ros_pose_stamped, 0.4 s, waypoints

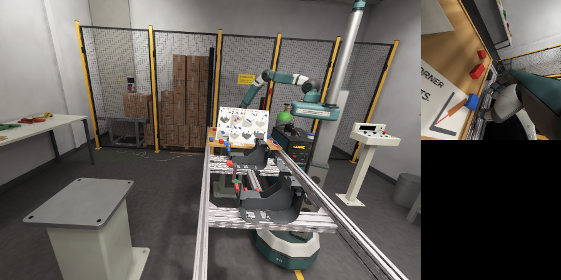R 699 -228 72, 9 -44 -89, 98 20 0, 40, tips 15 19 125, 21 75 126, 4 75 125. Base. Camera 103 1436 517, 41 -85 -34, -89 -45 5
pose: {position: {x: 0.6992, y: -0.2277, z: 0.0723}, orientation: {x: 0.614, y: 0.755, z: -0.143, w: 0.179}}
gripper: {position: 0.0402}
thumb: {thumb_x: 0.0150, thumb_y: 0.0195, thumb_z: 0.1250}
index: {index_x: 0.0211, index_y: 0.0746, index_z: 0.1258}
middle: {middle_x: 0.0037, middle_y: 0.0748, middle_z: 0.1254}
base: {forward: 0.0000, left: 0.0000, turn_left: 0.000}

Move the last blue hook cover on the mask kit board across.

pose: {position: {x: 0.6983, y: -0.2277, z: 0.0307}, orientation: {x: 0.617, y: 0.753, z: -0.145, w: 0.175}}
gripper: {position: 0.0486}
thumb: {thumb_x: 0.0150, thumb_y: 0.0151, thumb_z: 0.1250}
index: {index_x: 0.0211, index_y: 0.0789, index_z: 0.1257}
middle: {middle_x: 0.0037, middle_y: 0.0790, middle_z: 0.1254}
